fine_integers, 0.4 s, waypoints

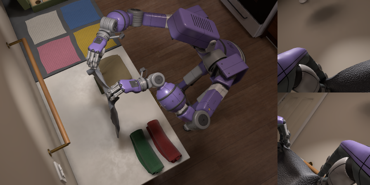R 689 -80 1289, 53 52 -68, 53 42 74, 0, tips 15 39 125, 20 55 126, 4 52 128, -13 47 122. L 687 86 1289, 88 -9 -47, -47 0 -88, 0, tips 14 -40 125, 22 -53 126, 4 -50 127, -13 -47 122. Base. Camera 814 625 2415, -20 -39 -90, -89 46 0
68941,-7959,128890,11065,23977,10864,7,1452,3875,12454,2034,5522,12618,375,5243,12811,-1277,4711,12189,68735,8576,128890,-15396,16243,-10112,0,1380,-4020,12512,2168,-5302,12614,440,-5029,12653,-1258,-4678,12185,0,0,0

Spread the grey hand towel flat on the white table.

74410,-7477,127426,11852,22795,10936,0,2044,8078,9988,1913,2924,11298,537,3377,11742,-1273,4778,12183,74290,8952,127309,-15527,16190,-9907,0,2069,-8396,9892,1830,-2831,11312,512,-3490,11742,-1258,-4672,12185,6,-6,0
